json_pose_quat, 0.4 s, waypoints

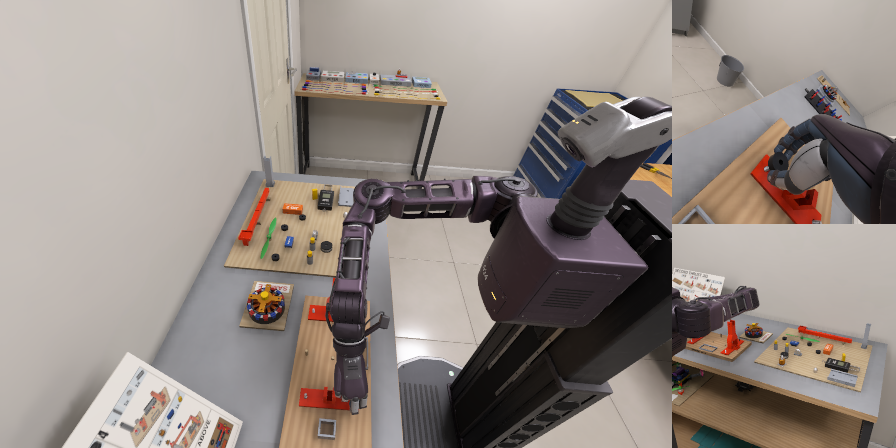R 391 180 913, 0 1 -100, -17 98 1, 19, tips 12 22 104, 20 54 105, 5 54 106, -9 36 47, -18 35 43. Base. Camera 441 433 1614, 3 -75 -66, -100 -7 4
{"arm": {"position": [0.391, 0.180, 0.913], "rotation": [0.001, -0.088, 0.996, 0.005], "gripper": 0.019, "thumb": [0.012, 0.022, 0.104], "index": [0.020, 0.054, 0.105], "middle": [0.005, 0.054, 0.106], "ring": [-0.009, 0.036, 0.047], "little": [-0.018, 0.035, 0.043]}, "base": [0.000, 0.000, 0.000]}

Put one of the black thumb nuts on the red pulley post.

{"arm": {"position": [0.391, 0.179, 0.906], "rotation": [0.002, -0.088, 0.996, 0.010], "gripper": 0.004, "thumb": [0.013, 0.032, 0.102], "index": [0.019, 0.050, 0.104], "middle": [0.005, 0.049, 0.104], "ring": [-0.009, 0.035, 0.047], "little": [-0.018, 0.034, 0.044]}}
